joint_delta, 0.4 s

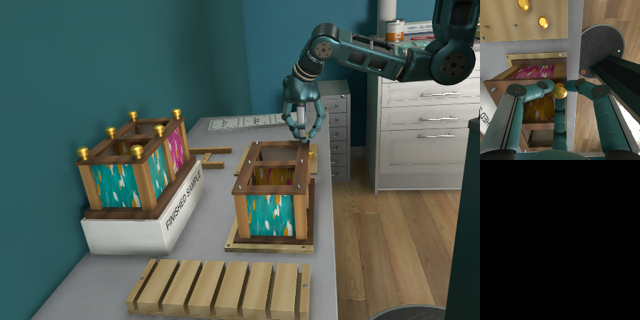R joints -60 -3 115 -22 -78 -147, 280 262 156, -1 -1 -100, -91 -42 1, 21, tips 0 -20 152, 16 9 151, -16 9 152. Torso joints 833. Base. Camera -560 735 525, 86 -30 -40, -37 -92 -11

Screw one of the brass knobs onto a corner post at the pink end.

R447584405301225943499t500499501i501501501m499501501 B500500500
